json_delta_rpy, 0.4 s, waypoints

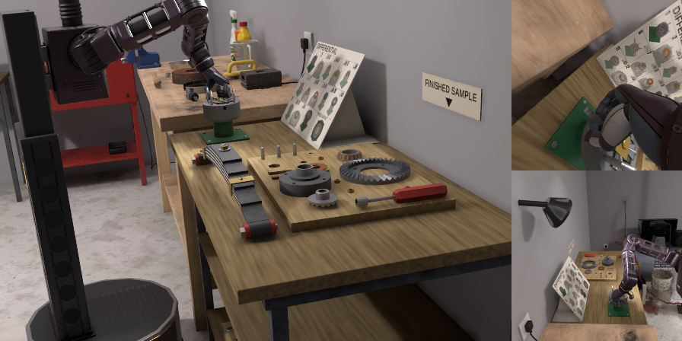R 467 -72 102, -25 -20 -95, 95 -22 -20, 8, tips 15 25 90, 15 54 92, 5 37 61, -8 34 53, -18 33 48. Base. Camera -208 -2004 514, 36 88 -31, 91 -40 -7

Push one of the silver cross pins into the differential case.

{"arm": {"position": {"x": 1.7, "y": 10.5, "z": -1.0}, "rotation": {"roll": -5.1, "pitch": 1.2, "yaw": 0.9}, "grip": 0.11, "thumb": {"thumb_x": 0.0, "thumb_y": 0.0, "thumb_z": 1.0}, "index": {"index_x": -0.1, "index_y": -0.1, "index_z": -0.1}, "middle": {"middle_x": 0.0, "middle_y": 0.2, "middle_z": 1.5}, "ring": {"ring_x": 0.0, "ring_y": -0.4, "ring_z": 2.4}, "little": {"little_x": 0.4, "little_y": -0.4, "little_z": 1.4}}, "base": {"forward": 0.0, "left": -0.1, "turn_left": 0.0}}
